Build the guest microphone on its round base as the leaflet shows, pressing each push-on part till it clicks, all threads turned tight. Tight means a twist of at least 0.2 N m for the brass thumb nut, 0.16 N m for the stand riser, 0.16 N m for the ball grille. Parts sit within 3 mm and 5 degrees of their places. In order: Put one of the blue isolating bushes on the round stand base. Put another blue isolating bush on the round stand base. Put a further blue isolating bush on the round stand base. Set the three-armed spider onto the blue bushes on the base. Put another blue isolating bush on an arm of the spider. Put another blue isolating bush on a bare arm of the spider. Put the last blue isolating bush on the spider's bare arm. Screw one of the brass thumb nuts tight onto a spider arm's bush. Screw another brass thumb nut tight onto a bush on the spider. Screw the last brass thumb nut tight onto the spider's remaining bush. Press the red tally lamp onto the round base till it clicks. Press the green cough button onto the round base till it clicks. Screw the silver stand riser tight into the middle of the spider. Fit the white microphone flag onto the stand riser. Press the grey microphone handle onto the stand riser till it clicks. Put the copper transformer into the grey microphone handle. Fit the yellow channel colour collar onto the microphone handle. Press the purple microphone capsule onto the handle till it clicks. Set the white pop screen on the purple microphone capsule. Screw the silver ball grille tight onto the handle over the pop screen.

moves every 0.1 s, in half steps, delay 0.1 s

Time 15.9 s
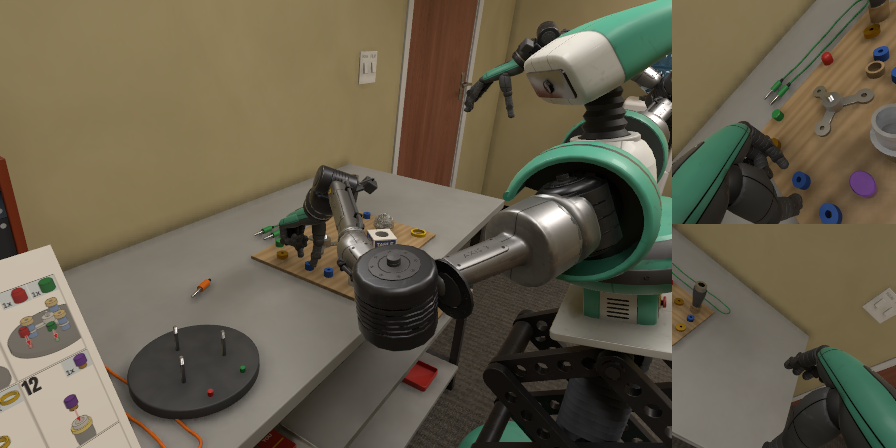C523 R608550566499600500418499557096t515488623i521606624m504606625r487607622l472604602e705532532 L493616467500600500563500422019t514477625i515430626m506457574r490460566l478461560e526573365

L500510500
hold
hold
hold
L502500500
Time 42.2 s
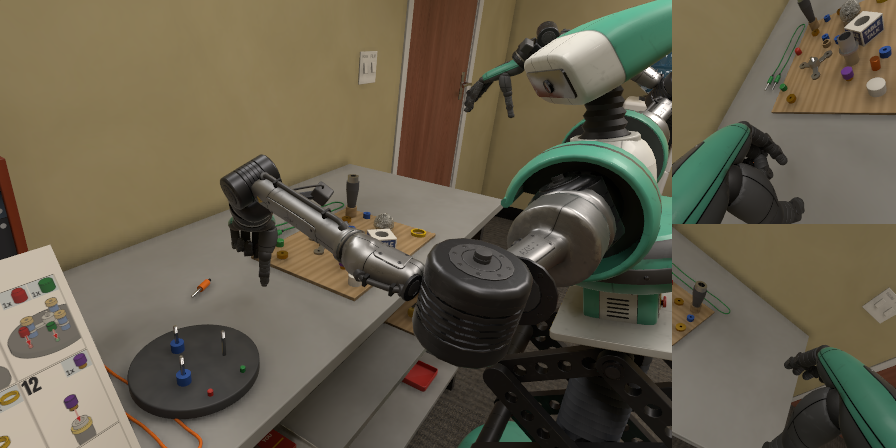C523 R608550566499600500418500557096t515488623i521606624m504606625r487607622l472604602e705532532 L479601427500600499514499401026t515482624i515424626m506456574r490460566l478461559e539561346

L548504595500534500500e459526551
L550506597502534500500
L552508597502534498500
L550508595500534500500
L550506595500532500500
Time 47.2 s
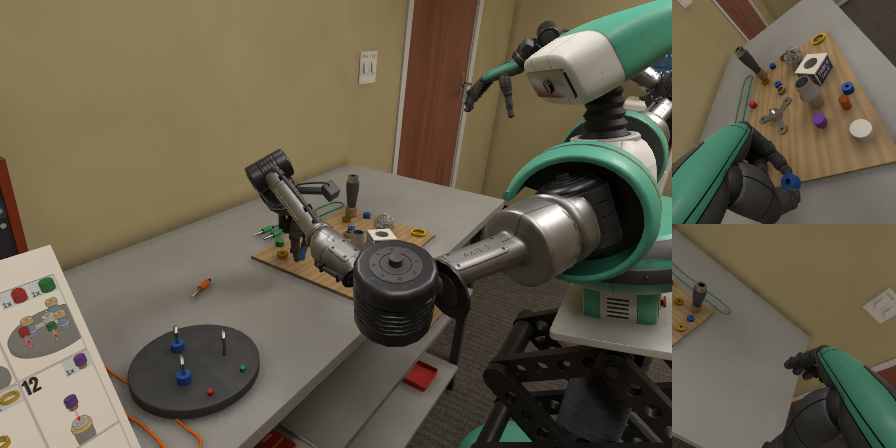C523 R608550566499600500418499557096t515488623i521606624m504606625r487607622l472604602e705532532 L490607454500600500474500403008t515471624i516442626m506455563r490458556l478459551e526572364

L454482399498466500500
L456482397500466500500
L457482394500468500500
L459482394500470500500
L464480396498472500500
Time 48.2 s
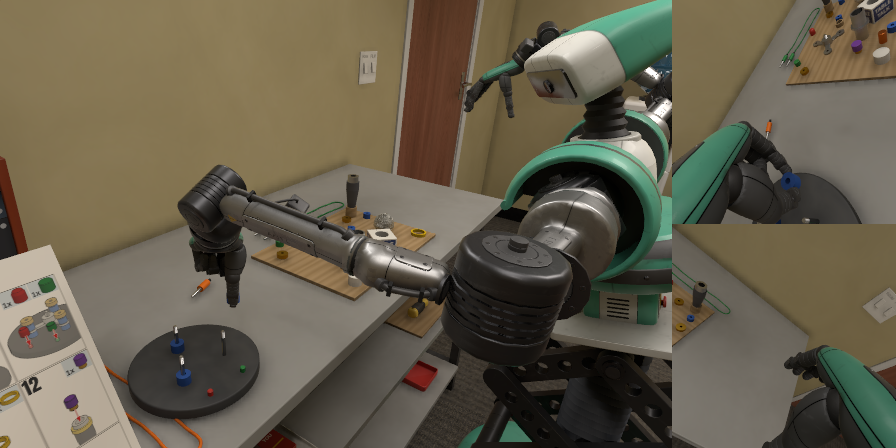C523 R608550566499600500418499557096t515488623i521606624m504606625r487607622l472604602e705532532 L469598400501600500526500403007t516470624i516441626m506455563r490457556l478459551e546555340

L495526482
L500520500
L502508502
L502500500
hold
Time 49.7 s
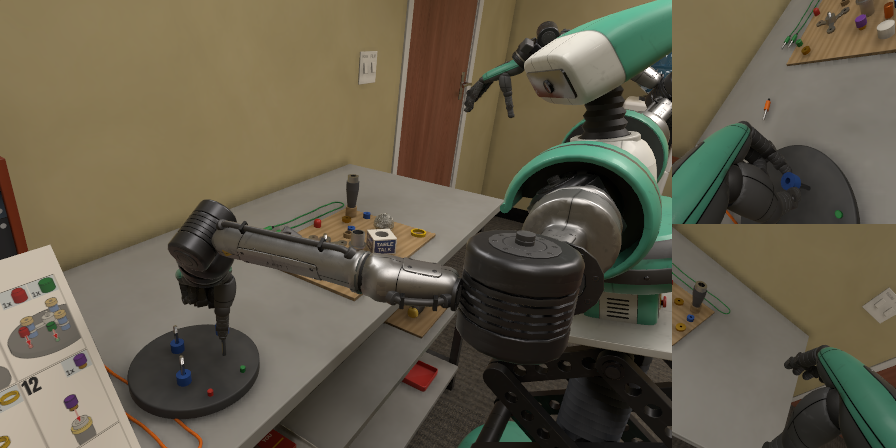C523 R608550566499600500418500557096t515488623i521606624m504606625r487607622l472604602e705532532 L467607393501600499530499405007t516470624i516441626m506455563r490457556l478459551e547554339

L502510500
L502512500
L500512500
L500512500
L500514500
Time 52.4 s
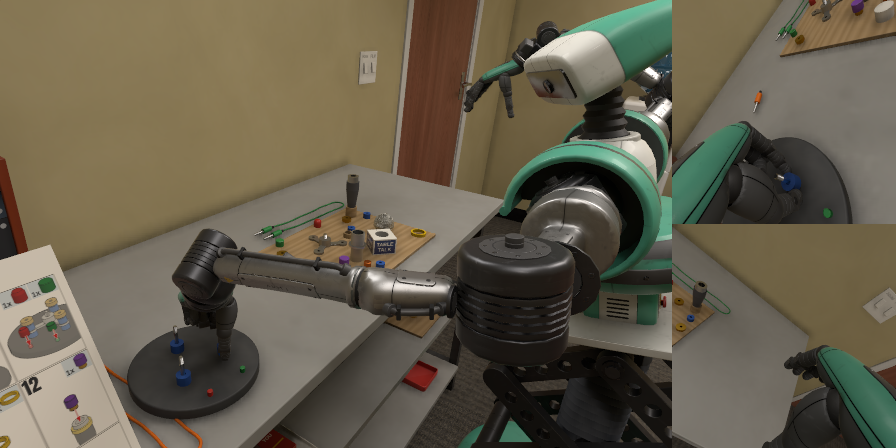C523 R608550566499600500418500557096t515488623i521606624m504606625r487607622l472604602e705532532 L467614393501600499530499405012t517474624i516439625m506455563r490457556l478459551e547555339

L519448551500516500500t498514500i499484500m500501508r500501503
L529480582500522500500t499509500m500500505r500501506l501501506
L534502598500526498500t499503500i500494500m500500506r500501505l501501504
L534506600500526498500m500500504r500500504l500500503
L534506600502528500500t500499500r500500502l500500502
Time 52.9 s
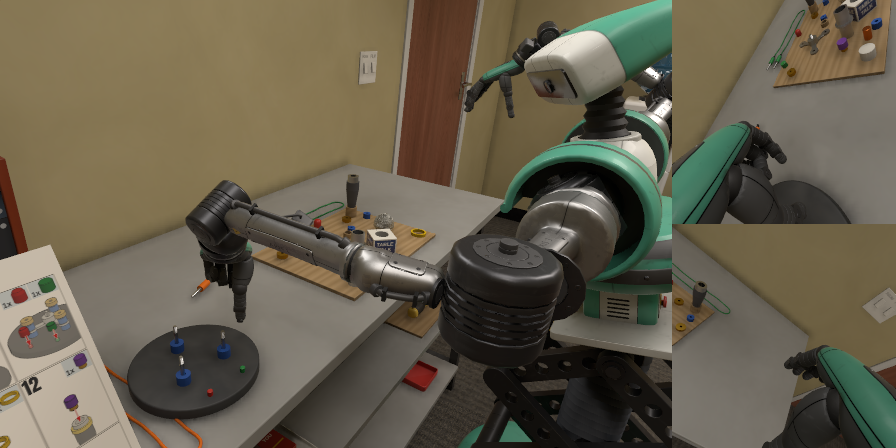C523 R608550566499600500418499557096t515488623i521606624m504606625r487607622l472604602e705532532 L472605408501600499516499401033t515487624i515421626m506456570r490459562l479461557e543558341

L536506600502530500500m500500502r500500502e462530536
L534504600502532500500
L534502600500532500500r500500502l501500501
L534504600500534500500
L532502600500534500500
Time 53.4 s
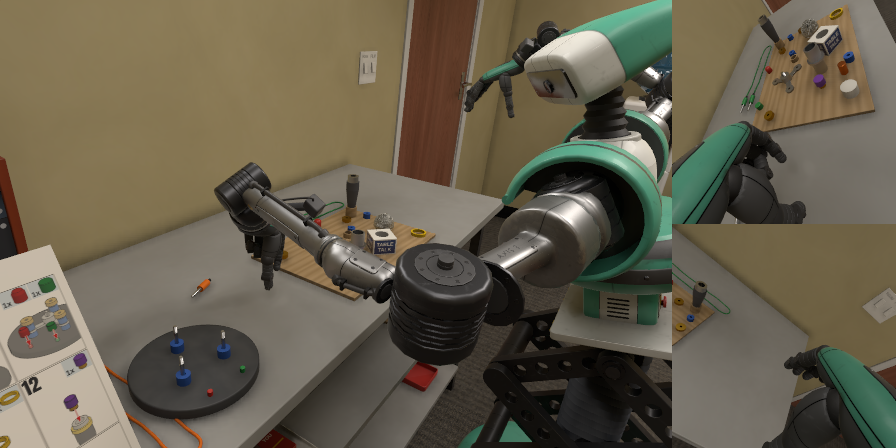C523 R608550566499600500418499557096t515488623i521606624m504606625r487607622l472604602e705532532 L481606434501600499488499401032t515486624i515421626m506456574r490460565l479461559e533566353

L532500600502534500500
L534498600502532500500
L534498600500532500500e465514584
L532498600500532500500
L532496600500530502500
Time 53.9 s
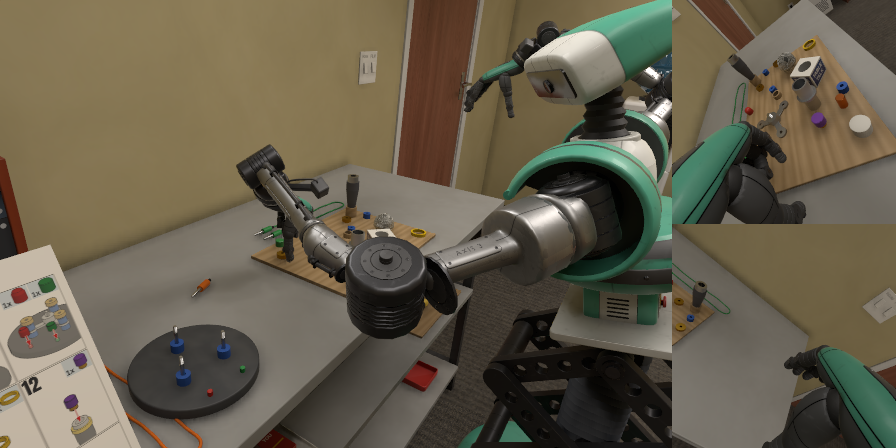C523 R608550566499600500418499557096t515488623i521606624m504606625r487607622l472604602e705532532 L490607461501600499459499409032t515486624i515421626m506456574r490459566l479461559e522574373

L532496600502528500500
L532496600502526500500
L532496600500524500500
L530502590500522502500e498490592
L525508577500516502500
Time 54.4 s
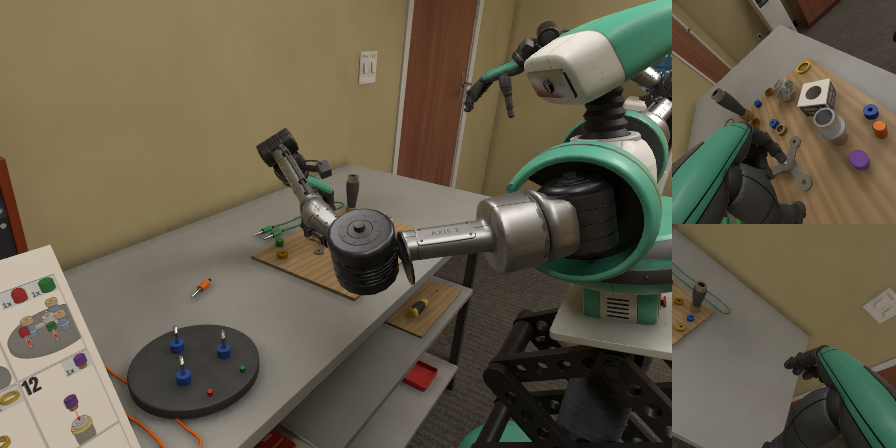C523 R608550566499600500418499557096t515488623i521606624m504606625r487607622l472604602e705532532 L499606487501600499437500422032t515486624i515421626m506456574r490459566l479461559e518575399

L515518545502508500500
L505524518502504500500
L500518500
L500508498
hold
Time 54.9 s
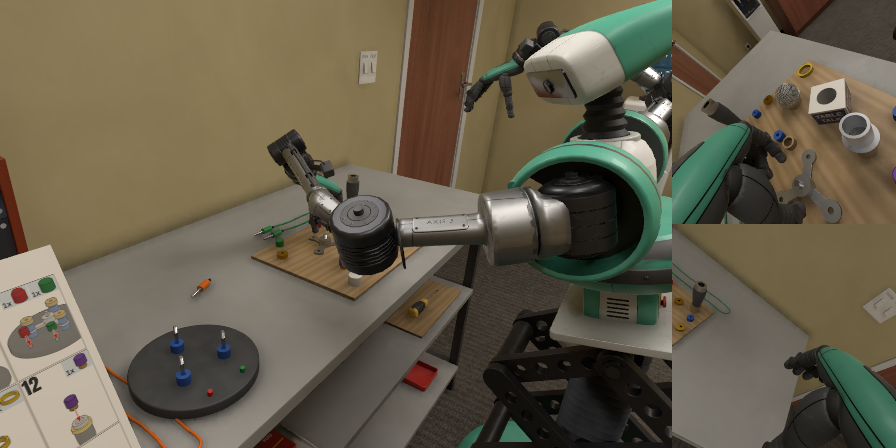C523 R608550566499600500418500557096t515488623i521606624m504606625r487607622l472604602e705532532 L502610498500600499431500428032t515486624i515421626m506456574r490459566l479461559e519575410

hold
L500516500t500497500i500503500
L498534500t500495500i500505500
L498542500t500495500i500505500
L500534500t500496500i500506500
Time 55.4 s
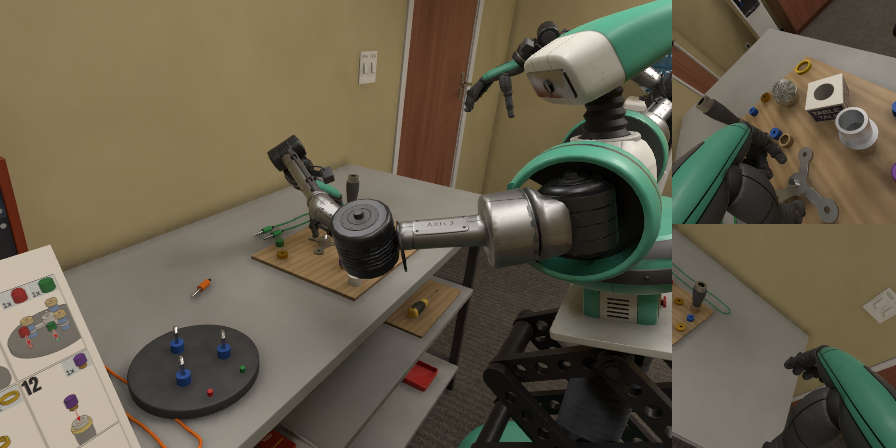C523 R608550566499600500418499557096t515488623i521606624m504606625r487607622l472604602e705532532 L502614498500600499431500428029t515484624i515423626m506456574r490459566l479461559e519577410

L502520500t500496500i500506500
Lt500496500i500506500
L500500500t500496500i500506500
Lt500496500i500506500
Lt500496500i500506500
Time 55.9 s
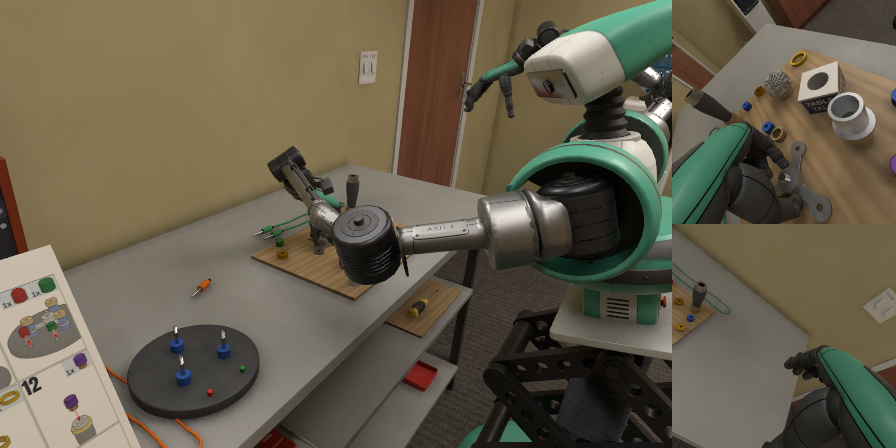C523 R608550566499600500418499557096t515488623i521606624m504606625r487607622l472604602e705532532 L502619498500600499431500428018t515477624i515432626m507456574r490459566l479461559e520579410

Lt500496500i501506500
Lt500499500i500503499
Lt500494499i501508498m500500499r500500499l500500499
Lt501488497i502512496m500500497r500500497l500500497
Lt501484496i502514495
L500496498t501485496m500500497r500500497
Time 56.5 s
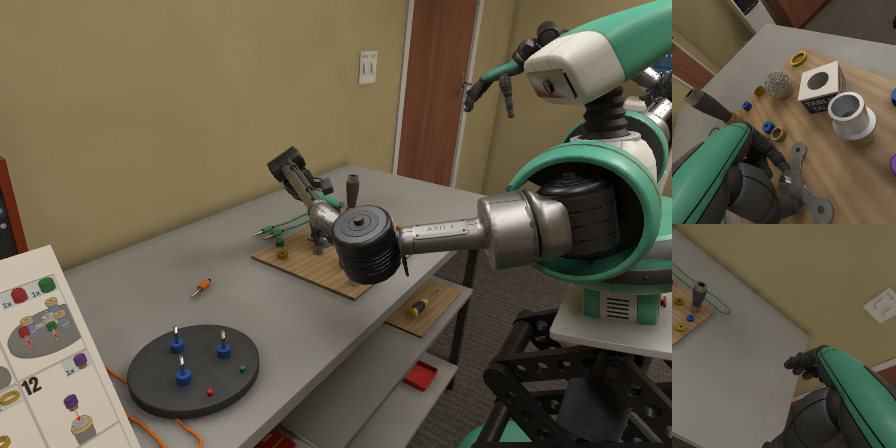C523 R608550566499600500418500557096t515488623i521606624m504606625r487607622l472604602e705532532 L502619498500600499431500428014t515475625i515437626m507456573r490459565l479461558e520579410

L500482498500496500500t501484496i502515496m500500497r500500497l501499498
L500464496500492500500m500500497l501499498
L491442481500482500500m500500497r500500497l501499498
L484430461500472500500i502515495m500500497r500500497l500500498e489474445
L476436441500466500500e491476424
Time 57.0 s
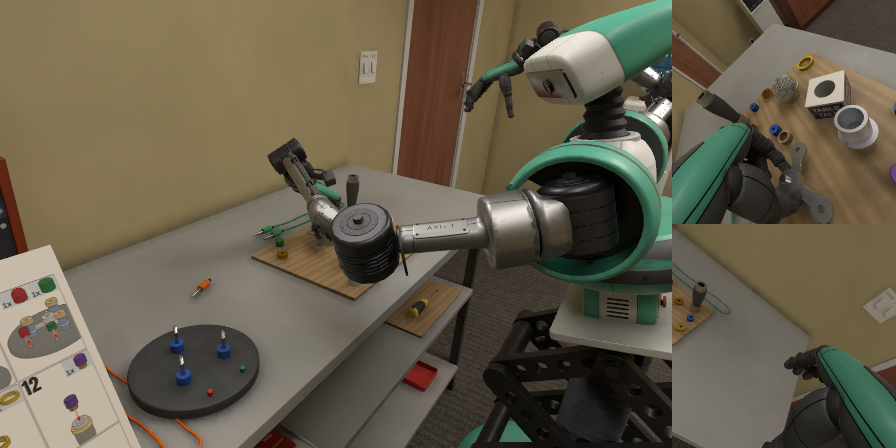C523 R608550566499600500418500557096t515488623i521606624m504606625r487607622l472604602e705532532 L501612496500600499436500423013t515474624i515437626m507456569r490459561l479460555e519577407

L472450432500464500500m500500497r500499497l500500498e497482420
L470462430500462500500e501486422
L470470432500462500500t501485496m500500497l500499498
L472476434500464498500m500499498r499499498
L472478436500464498500
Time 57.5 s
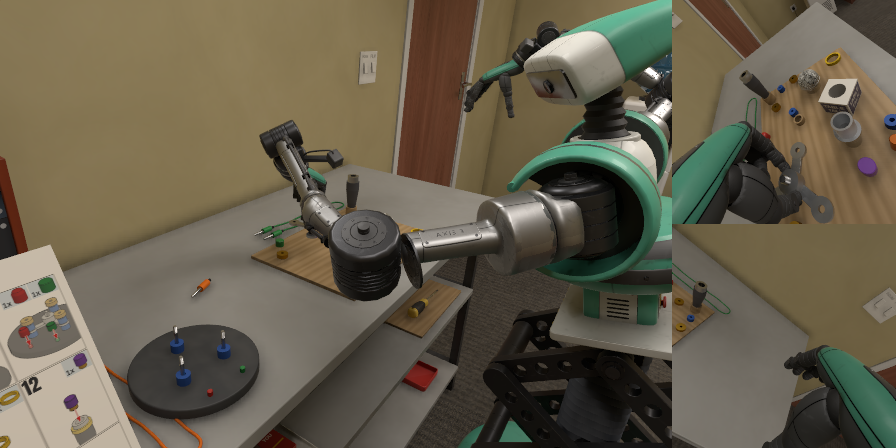C523 R608550566499600500418500557096t515488623i521606624m504606625r487607622l472604602e705532532 L494600480500600499464499407013t515474624i515437626m507456565r490459557l479459552e518572387

L474482435498462500500
L474482437498462500500
L474482439500464500500
L476484439500464500500
L476486439500462500500
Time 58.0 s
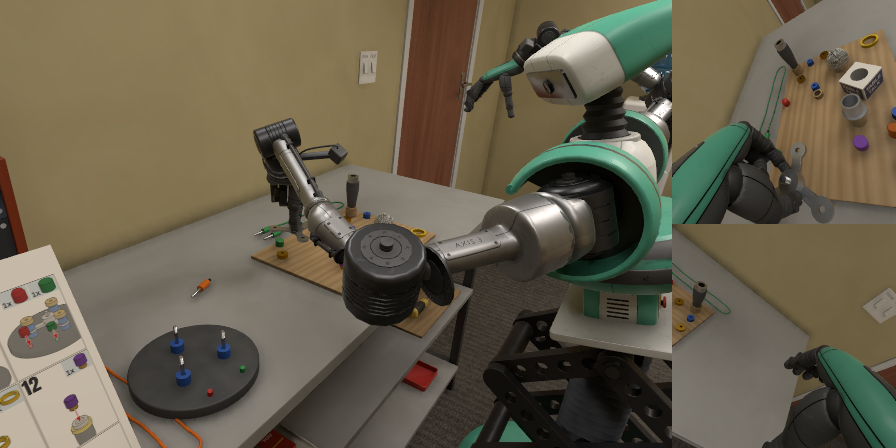C523 R608550566499600500418500557096t515488623i521606624m504606625r487607622l472604602e705532532 L487595463500600500497500400013t515474624i515437626m507455563r490458556l478459551e523569370

L474486441500462500500
L476486441498464500500
L476486441498464500500
L476488441500464500500
L476488441500462500500
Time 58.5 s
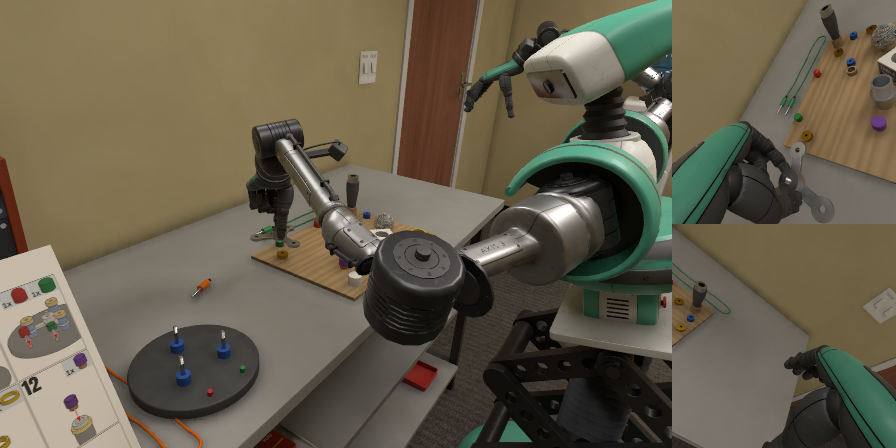C523 R608550566499600500418500557096t515488623i521606624m504606625r487607622l472604602e705532532 L480591448500600499530499405013t515474624i515437626m507455563r490458556l478459551e529565357

L476488441500462500500
L476488441498464500500
L476488441498464500500
L476490441500462500500
L474490439500462500500
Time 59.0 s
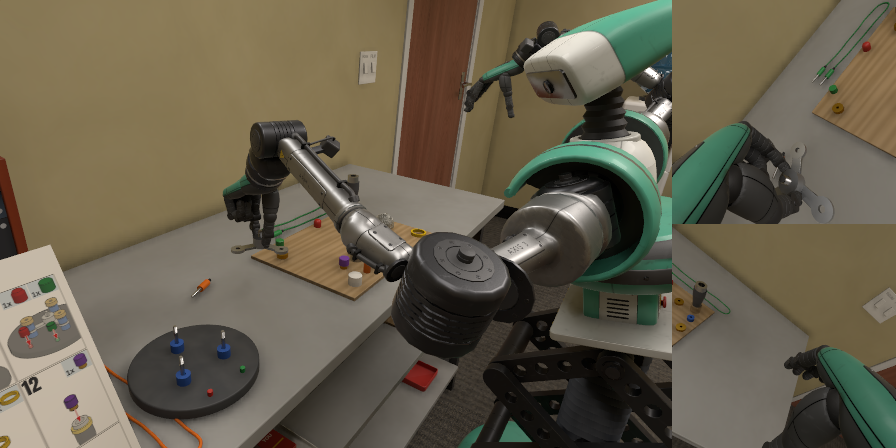C523 R608550566499600500418500557096t515488623i521606624m504606625r487607622l472604602e705532532 L474588432501600499560499420013t515474624i515437626m507455563r490458556l478459551e536561348

L476490437500464500500
L476490437498464500500
L476492435498462500500
L474494433500462500500
L472496432500462502500
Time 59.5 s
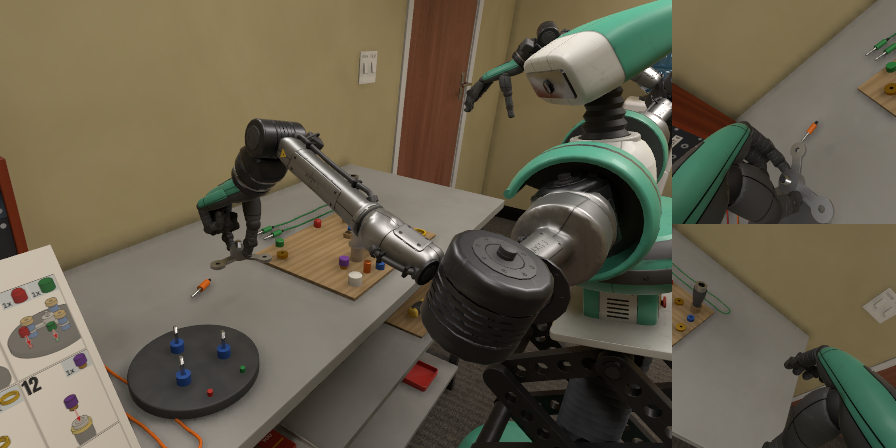C523 R608550566499600500418500557096t515488623i521606624m504606625r487607622l472604602e705532532 L468586416501600499584499445013t515474624i515437626m507455563r490458556l478459551e543557342

L472500428498464502500
L473504425498464500500
L471516424500462500500
L471528424500462500500e517498487
L478550439500466500500
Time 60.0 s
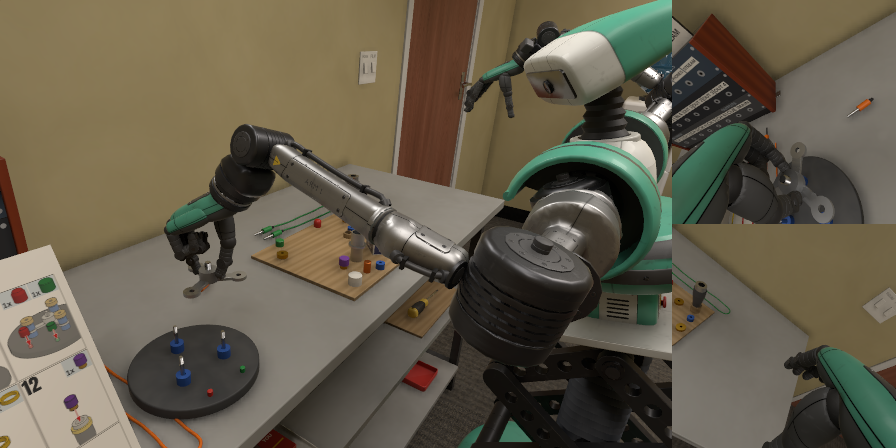C523 R608550566499600500418499557096t515488623i521606624m504606625r487607622l472604602e705532532 L460587397500600500597500476013t515474624i515437626m507455563r490458556l478459551e548554338

L488562461500472500500
L495560482498484500500
L498540494
L500520500
hold
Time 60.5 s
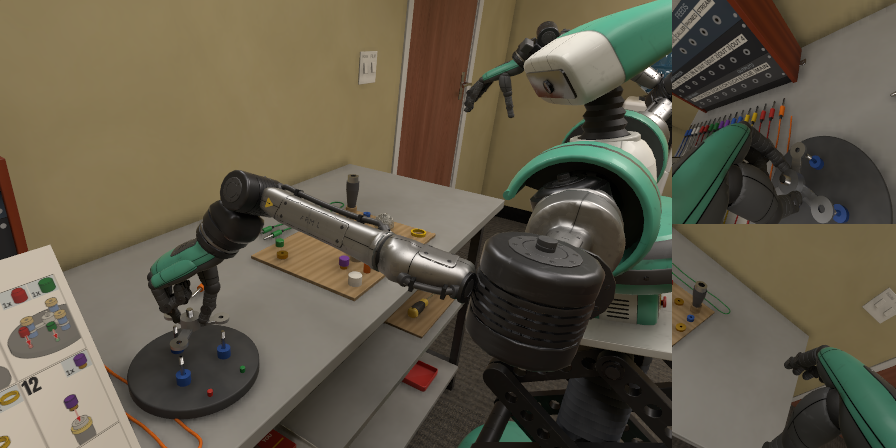C523 R608550566499600500418500557096t515488623i521606624m504606625r487607622l472604602e705532532 L456600388500600499600500496013t515474624i515437626m507455563r490458556l478459551e550554337

hold
hold
L502500500
L502504500502502502500
L502508500
L500510500502502502500
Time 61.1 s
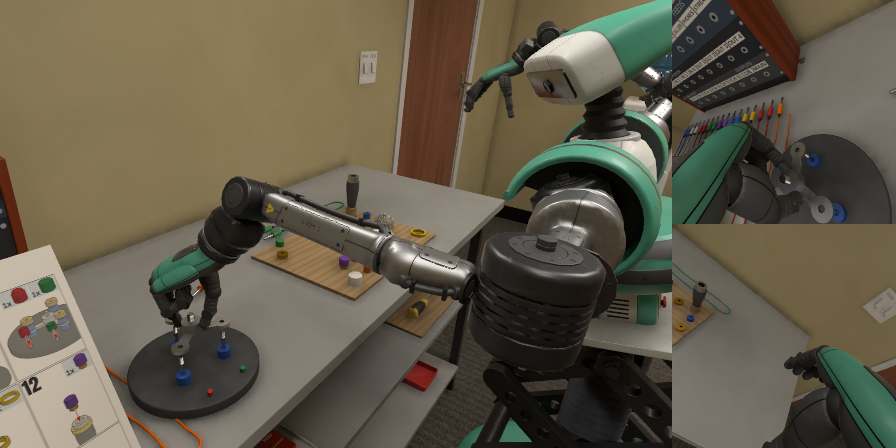C523 R608550566499600500418500557096t515488623i521606624m504606625r487607622l472604602e705532532 L457602388500600500600500495013t515474624i515437626m507455563r490458556l478459551e550554337

L500512500
L500512500
L502512500
L502510500
L500510500
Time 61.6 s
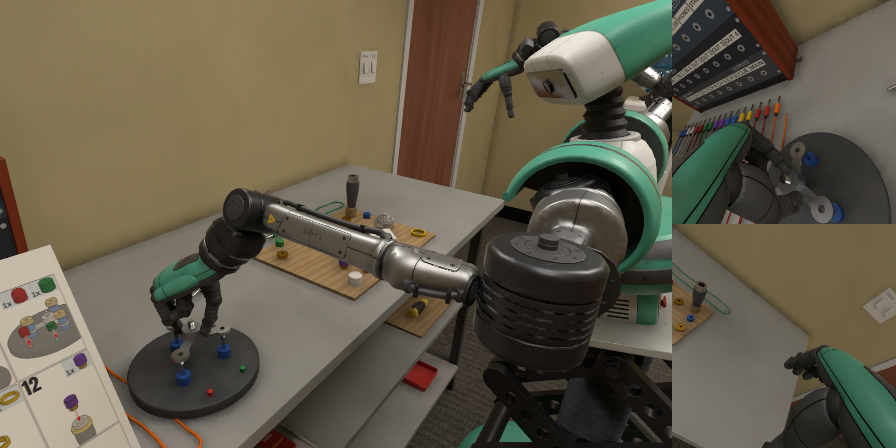C523 R608550566499600500418500557096t515488623i521606624m504606625r487607622l472604602e705532532 L457605388499600501600501494013t515474624i515437626m507455563r490458556l478459551e551554336

L500510500
L500510500
L500510500
L500512500
L500512500
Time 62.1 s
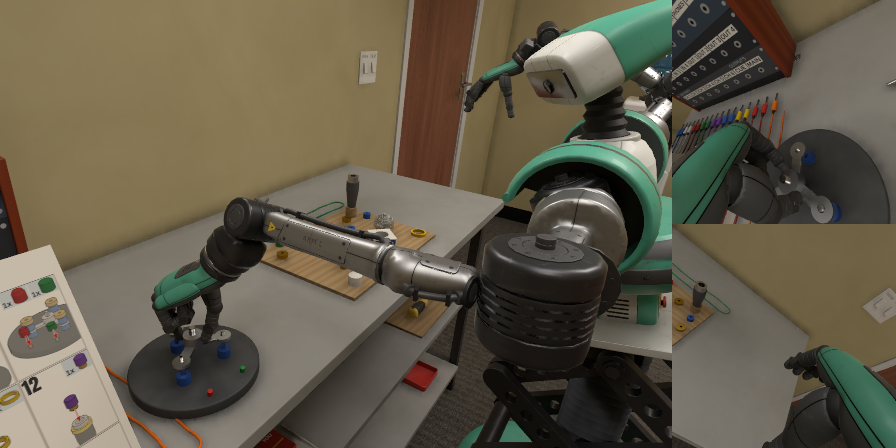C523 R608550566499600500418500557096t515488623i521606624m504606625r487607622l472604602e705532532 L457608388499600501600501494013t515474624i515437626m507455563r490458556l478459551e551554336

L500512500
L500510500
L502510500
L502510500
L500508500
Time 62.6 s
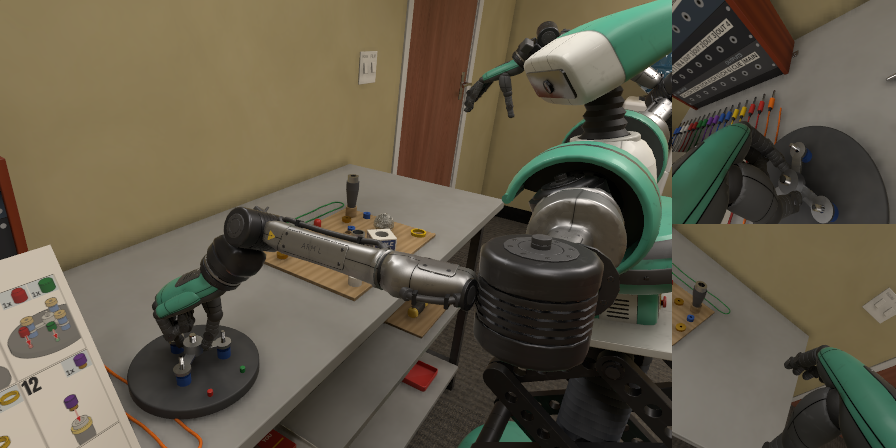C523 R608550566499600500418500557096t515488623i521606624m504606625r487607622l472604602e705532532 L457611388499600501600501494013t515474624i515437626m507455563r490458556l478459551e551554337

hold
L500500500
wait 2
L500500500t500492498i501508498
Lt500499500i500501500
Lt500501500i500499500
L500496500t500501500i500498500
L500484500t500502500i500498500
L504468504500502500500t500503500i500498500
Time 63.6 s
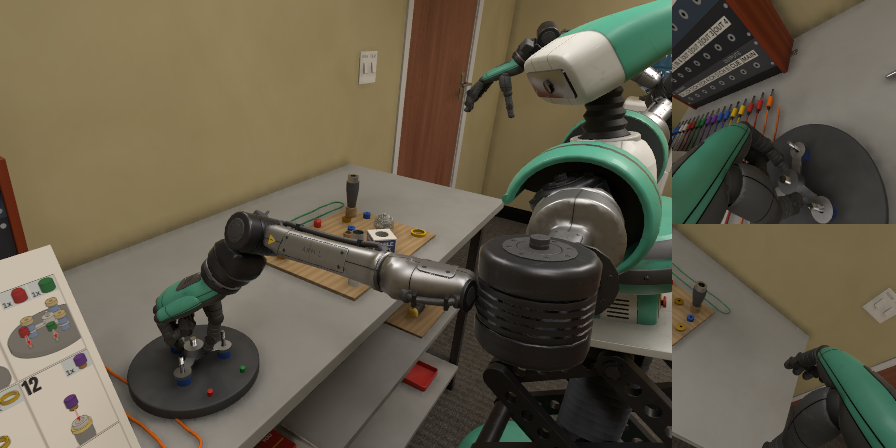C523 R608550566499600500418499557096t515488623i521606624m504606625r487607622l472604602e705532532 L457612388499600501600501494016t515476625i515435626m507455563r490458556l478459551e550554337

L519458519500506500500t500508500i500490500m500502503r500500503l500500502
L538458540500510500500t500506500m500502504r500501503l500501503
L554472561500516500500t500503500m500502507r500502507l501502506
L565488572500522500500m499500506r500501505l501502505
L569498578500528498500t500499500m499499506l500500503
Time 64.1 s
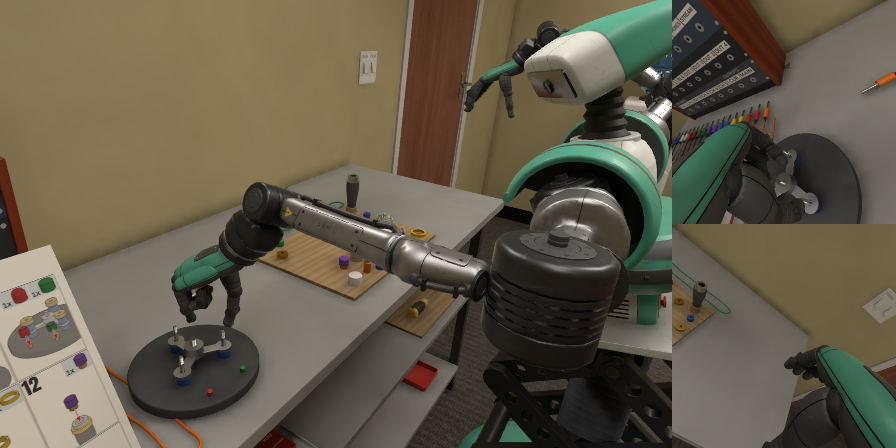C523 R608550566499600500418499557096t515488623i521606624m504606625r487607622l472604602e705532532 L464603395499600501599501488027t515483625i515425626m507457567r490459560l478460554e553552335

L571502578500530498500r500500502l500500502
L571504578500532498500m500499503r500500502l500500502
L571502578500534500500r500500502
L571502578500534500500m500500501r500500502
L571502578500534498500
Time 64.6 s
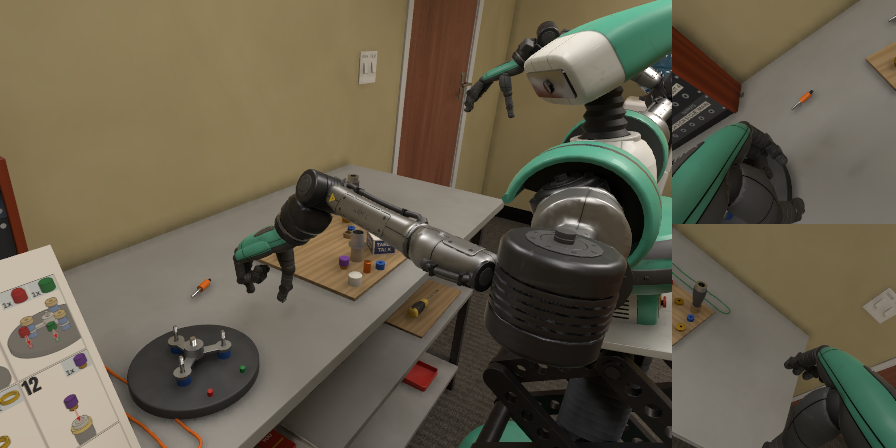C523 R608550566499600500418500557096t515488623i521606624m504606625r487607622l472604602e705532532 L482604416499600500592501461027t515482625i515424626m506456574r490460565l478461559e553552335

L569504578500534498500
L569504578500534498500
L569504578500532498500
L569502578500532500500
L569502578500528500500
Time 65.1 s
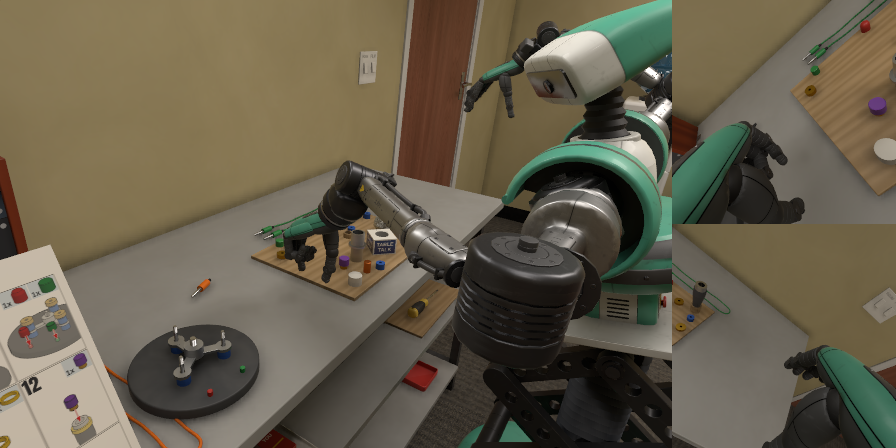C523 R608550566499600500418500557096t515488623i521606624m504606625r487607622l472604602e705532532 L500605436500600499576500435027t515482625i515424626m506456574r490460566l478461559e546556339

L571504578500526500500
L571504578500520498500e447534551
L569504578502512498500
L569504580502506500500
L569510578
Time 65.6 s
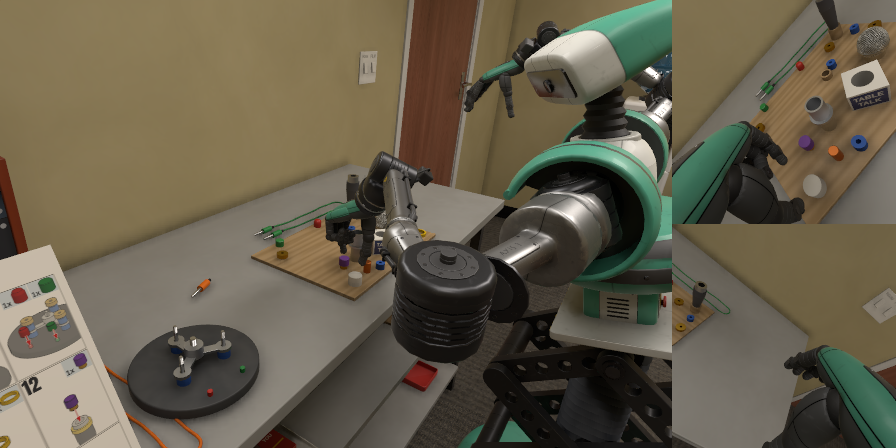C523 R608550566499600500418499557096t515488623i521606624m504606625r487607622l472604602e705532532 L519606456500600500562500422027t515482625i515424626m506456574r490460566l478461559e533565352

L562514570
L552520559
L532526534e483522547
L513528511e497512514
L502518500e502504500
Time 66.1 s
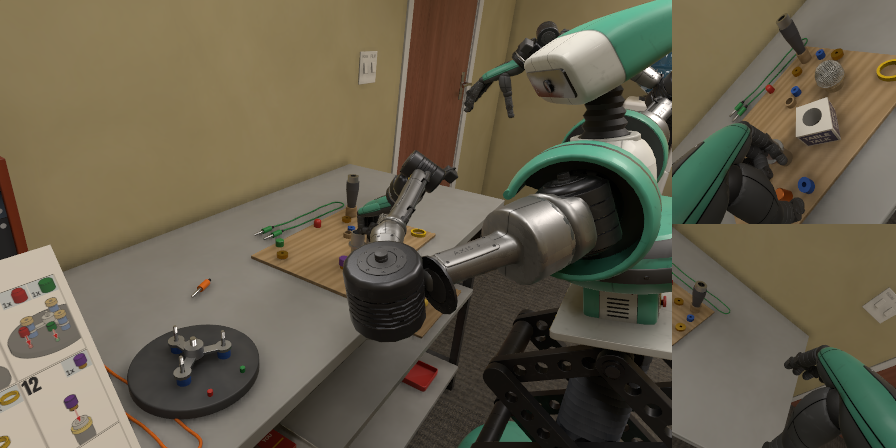C523 R608550566499600500418500557096t515488623i521606624m504606625r487607622l472604602e705532532 L533610472500600500561500421027t515482625i515424626m506456574r490460566l478461559e523575372

hold
hold
hold
L498514500t500495500i500507500
L498528500
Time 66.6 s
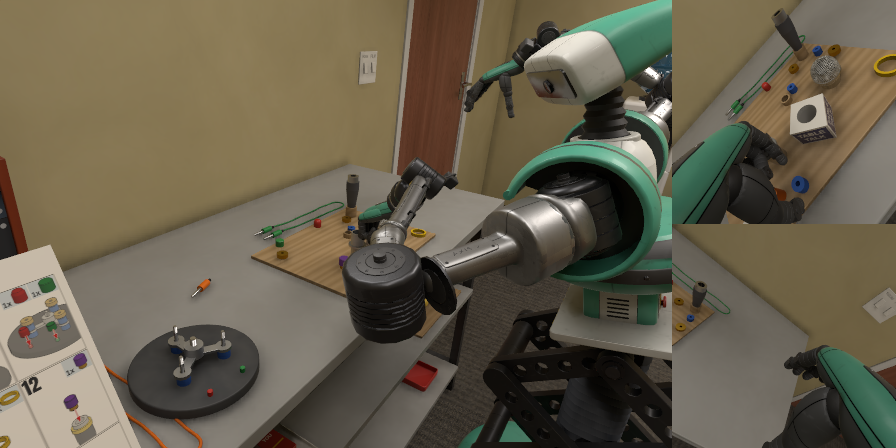C523 R608550566499600500418499557096t515488623i521606624m504606625r487607622l472604602e705532532 L533613473500600500561500421027t515482625i515424626m506456574r490460566l478461559e523576372

L498534500t500495500i500507500
L500530500t500495500i500508500
L500518500t500495500i500507500
Lt500495500i500508500
Lt500495500i501508500
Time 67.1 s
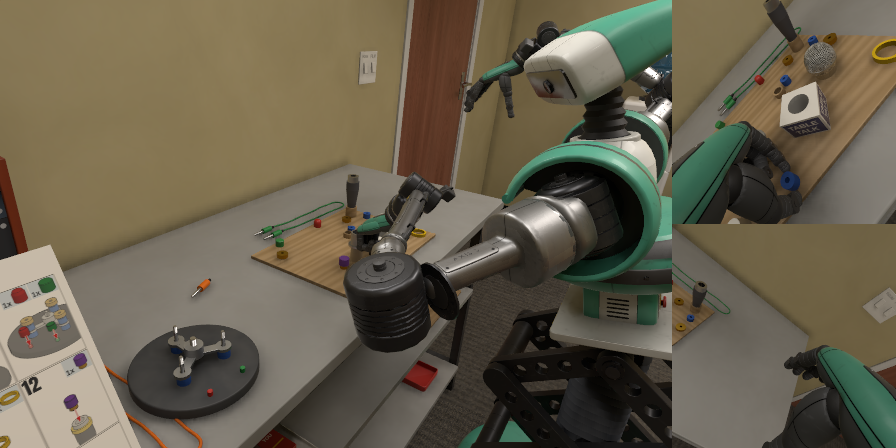C523 R608550566499600500418500557096t515488623i521606624m504606625r487607622l472604602e705532532 L533620473500600500561500421013t515474625i515436626m506456574r490460566l478461559e524578371

Lt500495500i501508500
Lt500499499i501506499
Lt500495498i501507497m500500499
Lt500490497i501510496m500500497r500500497l501500498
Lt501486496i502511495
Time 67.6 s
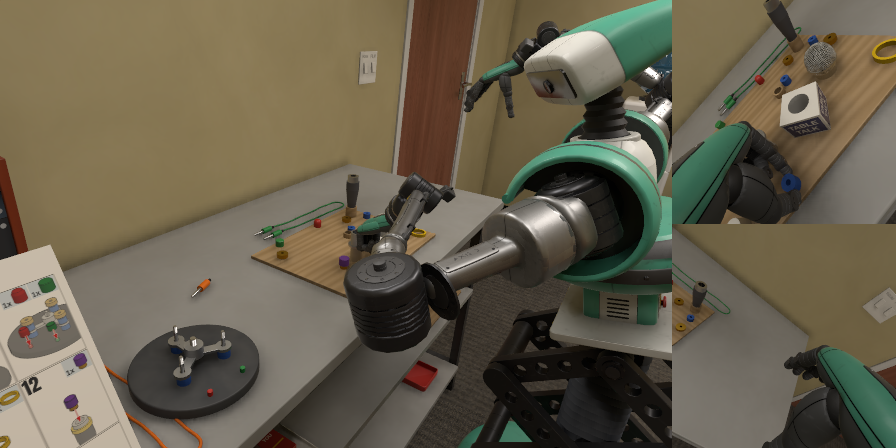C523 R608550566499600500418500557096t515488623i521606624m504606625r487607622l472604602e705532532 L533620473500600500561500421008t515473624i516442626m506456574r490460566l478461559e524578371

Li502511496m500500497r500500497l501499497
Lm500500497r500500497
L500496500t501488497m500500497l501500498
L500484500m500500497r500500497l500500498
L496468494
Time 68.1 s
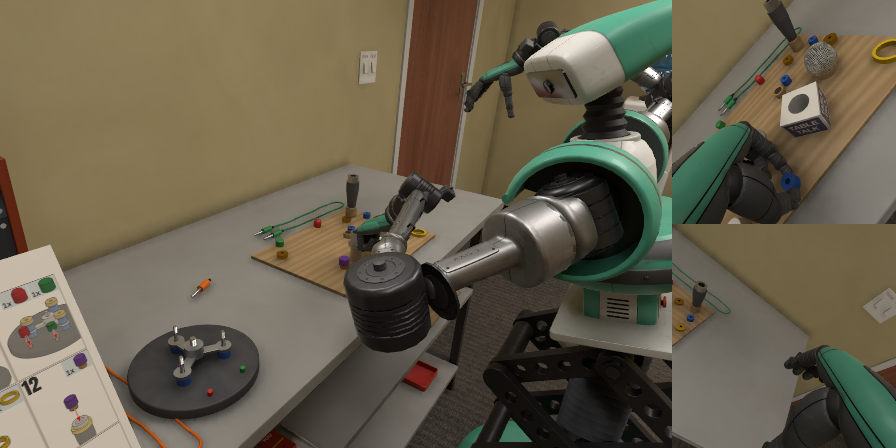C523 R608550566499600500418500557096t515488623i521606624m504606625r487607622l472604602e705532532 L533619473500600500561500421007t515471624i516442626m506456569r490460561l479460556e524578371

L478458473500502500500m500500497r500499497l500500498
L459458450500504500500
L444466431500504500500m500500497r500499497l500499498
L437476424500506500500
L433484420500506500500m500499497r500499498l500499498
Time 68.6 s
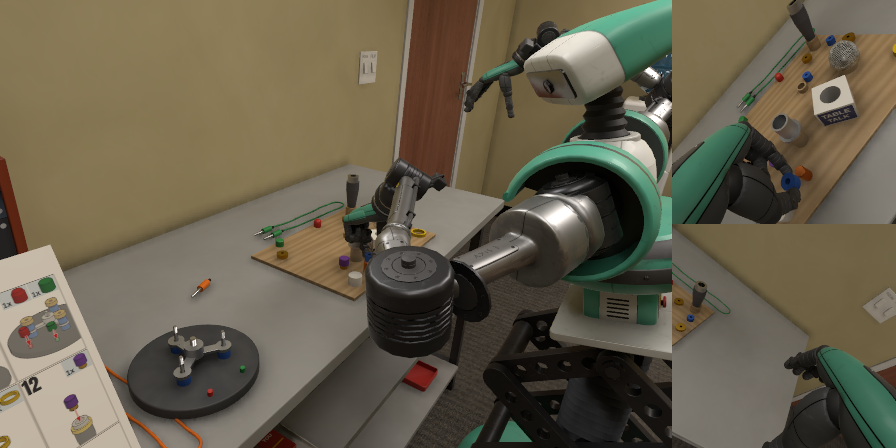C523 R608550566499600500418500557096t515488623i521606624m504606625r487607622l472604602e705532532 L524610462500600500559500419007t515471624i516442626m506456565r490459558l478459553e529571359

L431486420500506500500
L433488420500506498500
L433488422500506498500r499498499l500499499
L433488420498506500500
L433486420498506500500
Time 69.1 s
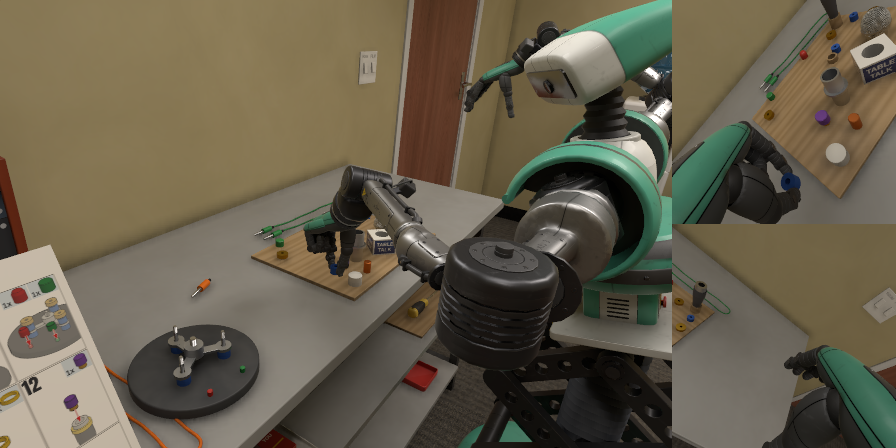C523 R608550566499600500418499557096t515488623i521606624m504606625r487607622l472604602e705532532 L506607441501600500554499416008t515471624i516442626m506455563r490457556l478458551e544558341

L433486420500506500500e537480478
L433484422500506500500e529490482
L433484422500506500500e519494489
L435484420500506500500e515494491
L435484420498506502500e508498496
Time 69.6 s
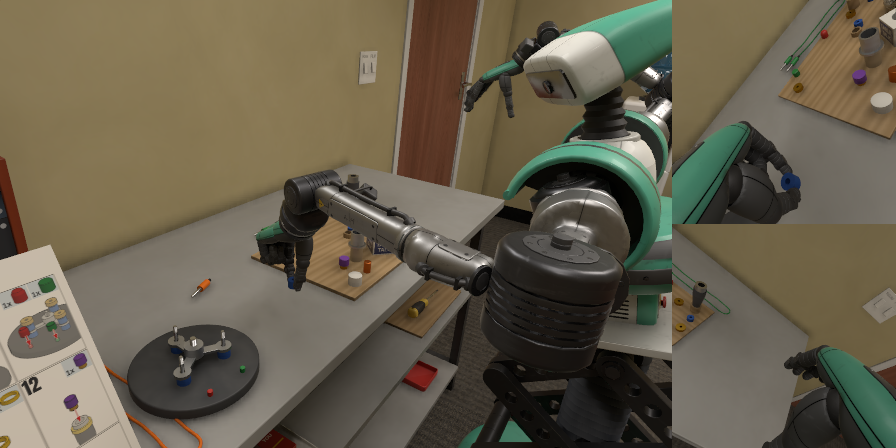C523 R608550566499600500418499557096t515488623i521606624m504606625r487607622l472604602e705532532 L489603421501600500550499413008t515471624i516442626m506455563r489457555l478458550e553553335

L435484420498506502500
L435482420
L437484422500502500500
L443492427
L452502439t502488497
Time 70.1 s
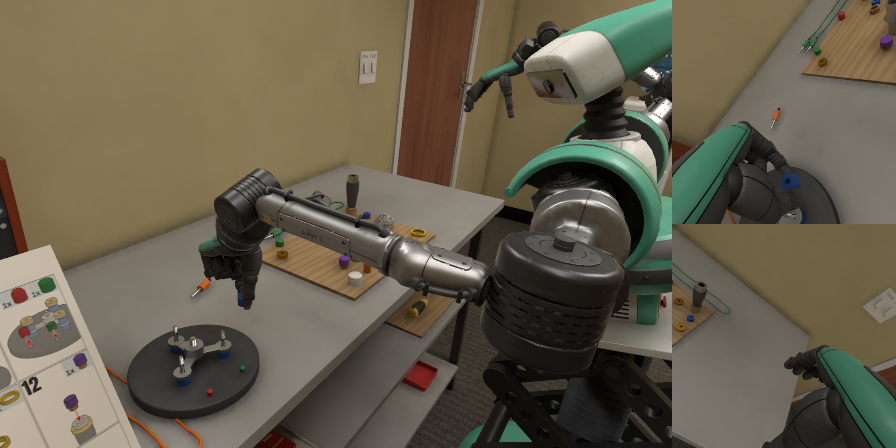C523 R608550566499600500418499557096t515488623i521606624m504606625r487607622l472604602e705532532 L472599400501600500547500412008t515471624i516442626m506455563r489457555l478458550e553553335

L472516464
L489524489
L500518500
hold
L502500500
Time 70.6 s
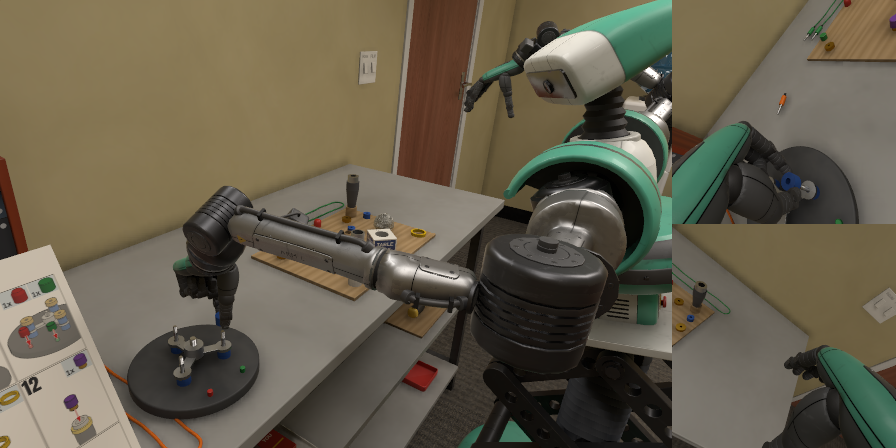C523 R608550566499600500418499557096t515488623i521606624m504606625r487607622l472604602e705532532 L467602394501600500547499412007t517471624i516442626m506455563r489457555l478458550e551554336

hold
hold
L500504498
L498508498
L498512498
L500512500
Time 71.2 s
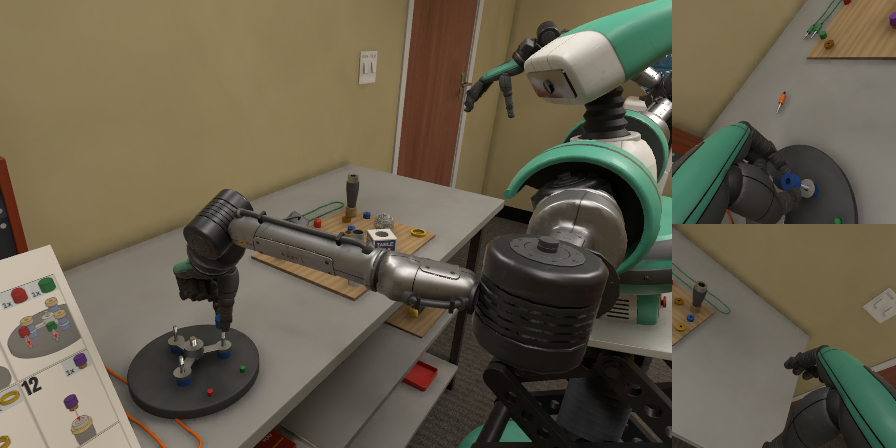C523 R608550566499600500418500557096t515488623i521606624m504606625r487607622l472604602e705532532 L467603393501600499547499412007t517471624i516442626m506455563r489457555l478458550e551554336

L500512500
L500510500
L502510500
L502510500
L500512500
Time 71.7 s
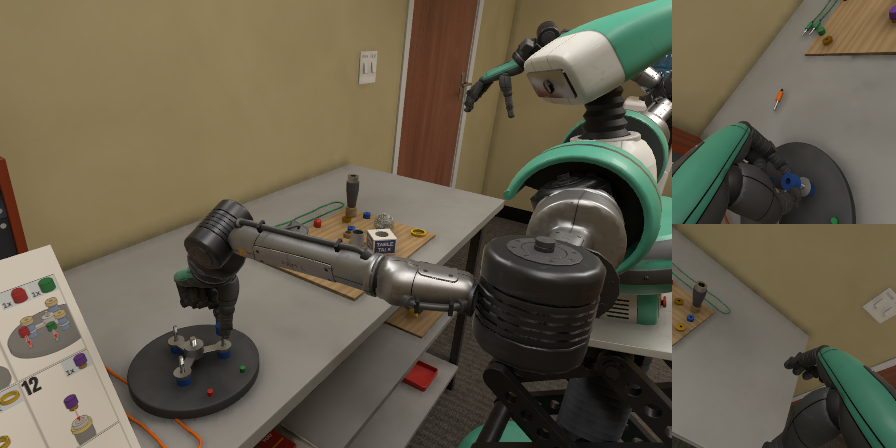C523 R608550566499600500418500557096t515488623i521606624m504606625r487607622l472604602e705532532 L467607393501600499547499412007t517471624i516442626m506455563r489457555l478458550e551554336

L500512500
L500512500
L500510500
L500510500
L500512500
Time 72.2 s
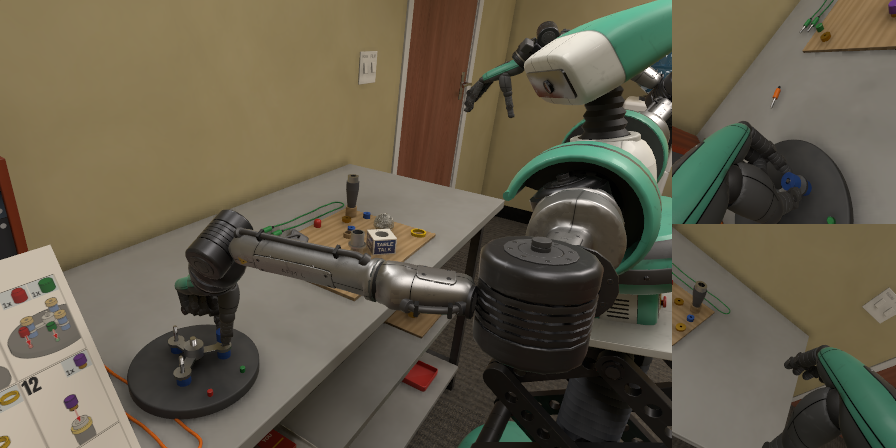C523 R608550566499600500418499557096t515488623i521606624m504606625r487607622l472604602e705532532 L467610393501600499547499412007t517471624i516442626m506455563r489457555l478458550e550555337

L500512500
L500512500
hold
hold
hold
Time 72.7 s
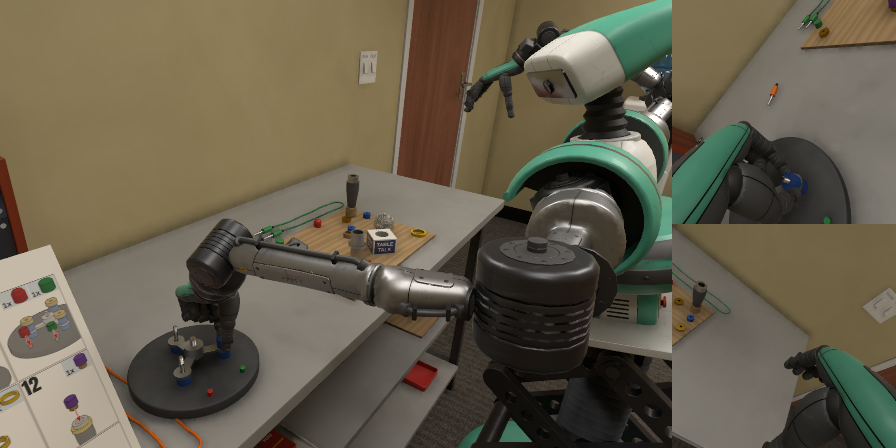C523 R608550566499600500418500557096t515488623i521606624m504606625r487607622l472604602e705532532 L467612393501600499547499412007t517471624i516442626m506455563r489457555l478458550e550555337

L502500500t500493498i501507498
Lt500499500i500501500
L500500500t500501500i500499500
L500496500t500502500i500499500
L500482500t500502500i500498500
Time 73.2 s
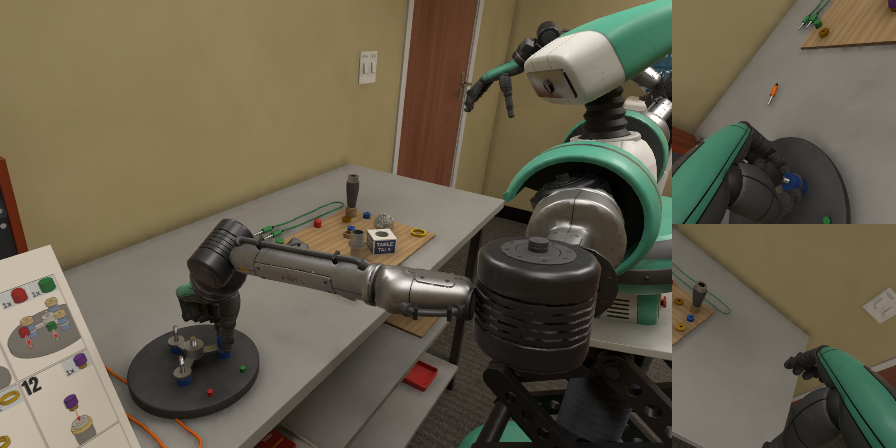C523 R608550566499600500418499557096t515488623i521606624m504606625r487607622l472604602e705532532 L467612393501600499547499412010t516472624i516440626m506455563r489457555l478458550e550555337

L500466504t500502500i500498500
L508458530t500507500i499489499m500500502r500501502l500501501
L516462559t499511500i499485499m500500504r500502506l501502505
L525478587500496500500t499508500m500501505r500502504l501502504
L530494600500494500500t499503500m500502508r501503504l501502506
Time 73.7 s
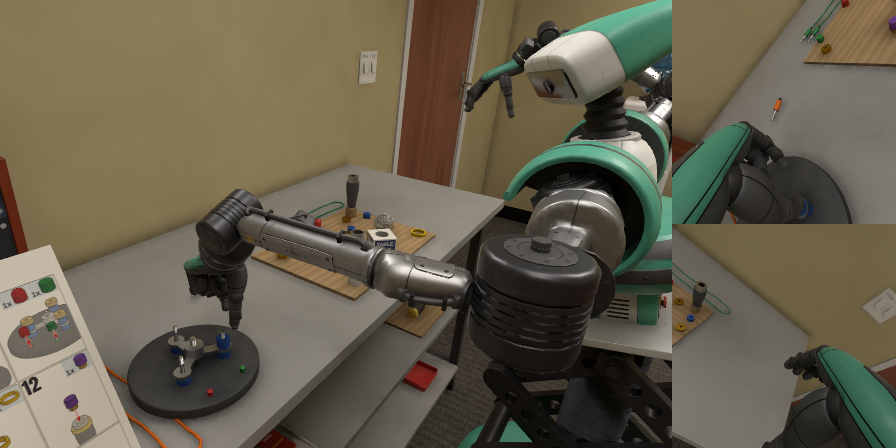C523 R608550566499600500418499557096t515488623i521606624m504606625r487607622l472604602e705532532 L469604401500600499547499412024t516481624i515428625m506455565r490458559l478459553e550555337

L533502608500492500500m500501507r501502504l500500503
L533504608500490500500l500500503
L537506608500488500500m500500503r500500502
L539506608502488500500r499499503l501501502
L539504606502488500500m500500501
